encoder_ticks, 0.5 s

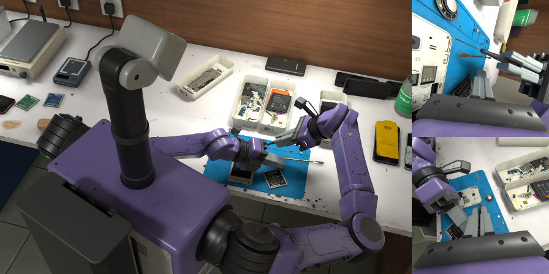R joints 60 35 119 79 78 92 -96, 550 -70 77, -15 69 -71, 98 22 1, 7. L joints 27 21 124 106 8 50 87, 512 -94 33, 57 -67 -47, 23 -42 88, 0. Torso joints 613. Base. Camera -346 -445 1165, 54 39 -75, 58 -81 0
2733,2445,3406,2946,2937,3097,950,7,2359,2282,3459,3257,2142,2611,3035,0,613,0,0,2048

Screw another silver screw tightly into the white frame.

2728,2443,3403,2942,2937,3090,947,0,2359,2282,3459,3257,2142,2611,3035,0,613,0,0,2048
